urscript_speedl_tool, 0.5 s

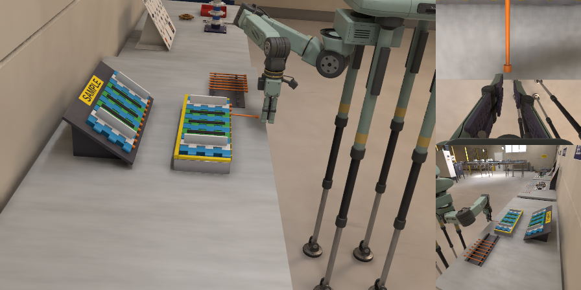R 225 721 1597, -1 100 0, 2 0 100, 18. Base. Camera 769, 3 47 88, 100 -7 0

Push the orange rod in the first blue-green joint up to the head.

speedl(in_tool([0.064, 0.028, 0.000, 0.00, 0.00, 0.00]), a=5)
rq_move(217)
set_base([0.000, 0.000, 0.000])
